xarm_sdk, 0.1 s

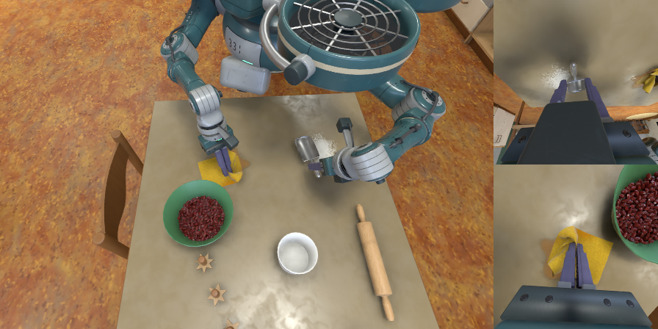R 353 138 600, 8 29 -95, 97 -26 0, 3. L 192 330 647, -27 -41 -87, 83 -56 0, 36. Camera 580 422 1249, -37 -34 -86, -67 74 0
right.set_servo_cartesian([353.3, 138.4, 600.3, 179.8, -17.4, 74.9])
right.set_gripper_position(27)
left.set_servo_cartesian([191.6, 329.8, 646.8, 179.7, 29.8, 55.9])
left.set_gripper_position(382)

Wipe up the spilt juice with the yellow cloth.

right.set_servo_cartesian([342.9, 149.1, 598.3, 180.1, -17.6, 74.9])
right.set_gripper_position(0)
left.set_servo_cartesian([190.8, 330.4, 646.8, 179.8, 29.8, 55.9])
